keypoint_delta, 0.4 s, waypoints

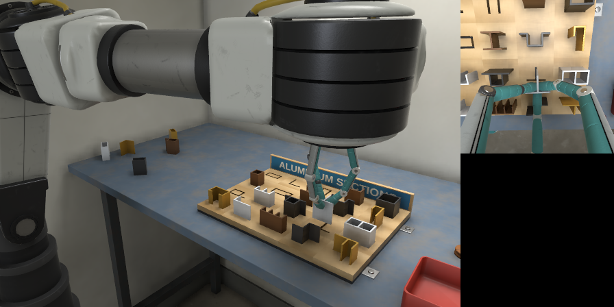R 173 339 633, 2 100 2, 28 1 -96, 2, tips 0 -6 199, 6 4 199, -8 5 199. Base. Camera 1217, -1 35 94, 100 2 0

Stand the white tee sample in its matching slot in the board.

R496515501504500500501500508t500508497i489494495m510494495
